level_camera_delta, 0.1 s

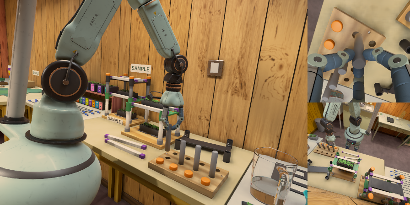R 83 241 746, 0 100 0, 62 0 78, 14, tips 0 -15 145, 13 8 146, -13 7 146. Base. Camera 401, 1 19 98, 100 -8 0

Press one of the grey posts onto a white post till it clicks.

R480476530500500500486t500520488i474484481m527485480 B500500500
